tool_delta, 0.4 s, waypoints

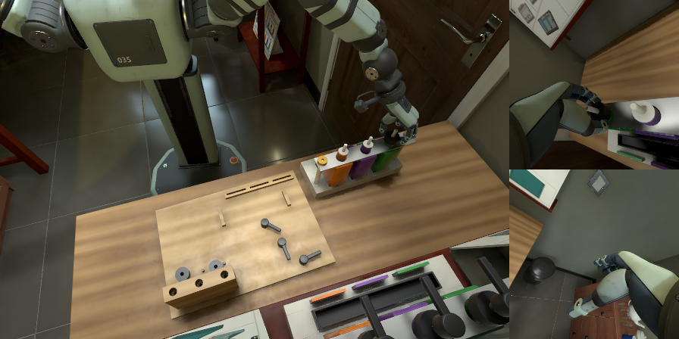R -629 297 292, 1 100 -1, -22 0 -98, 81, tips 13 -10 103, 18 89 104, 3 90 105, -11 90 102. L 335 593 471, 0 100 0, -86 0 52, 30, tips 12 -18 104, 20 -61 105, 5 -61 105, -8 -33 55. Base. Camera 1536, -3 84 54, 100 3 0

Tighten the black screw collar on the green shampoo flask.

R500500500 L500500501500500472484t503490498i499504499m500503499r500500497 B500500500
